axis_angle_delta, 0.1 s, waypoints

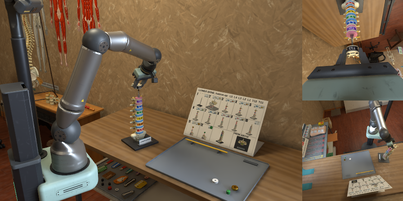R 485 191 343, -4 61 -79, -100 -8 -1, 37. Base. Camera -198 -1058 754, 49 81 -33, 85 -52 -1

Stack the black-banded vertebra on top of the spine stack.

position: 0.0 0.0 -3.0; rotation: -0.17 0.52 -0.84 0.9; gripper: 2.9
base: 0.0 0.0 0.0
